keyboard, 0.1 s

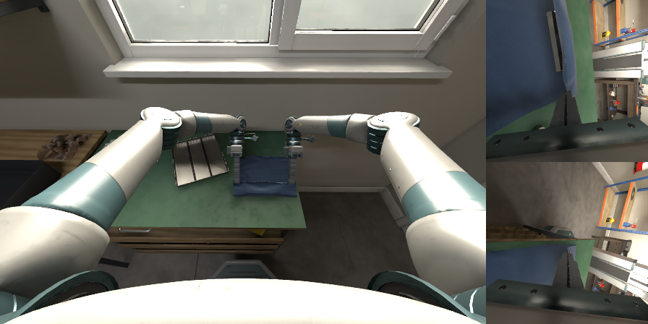R 224 652 391, -1 72 -69, -1 -69 -72, 2. L -29 653 396, -1 72 -69, 0 -69 -72, 2. Base. Head 0 52. Camera 690, 0 79 61, 100 0 0

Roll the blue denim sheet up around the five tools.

R> z24 L> z24
